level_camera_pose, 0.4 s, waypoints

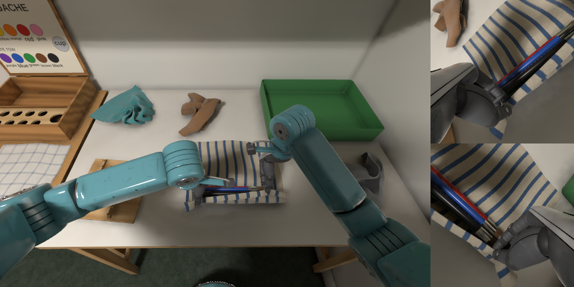R 145 531 261, 1 79 -62, -1 62 79, 0, tips 15 45 122, 19 55 125, 4 52 124. L -45 539 229, 2 92 -38, 5 -38 -92, 0, tips 15 -45 122, 19 -58 125, 4 -55 124. Base. Head 0 52. Camera 595, 0 78 62, 100 0 0
R536633315501579438499562579000t500500500i500500500m500500500 L489635307502592462505462408000t500500500i500500500m500500500 B500500500 E500500

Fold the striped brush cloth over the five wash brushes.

Rt503518491i500485493m500495498 L487633311501586449503449414000t504482491i501517493m501505498 B500501500 E500502
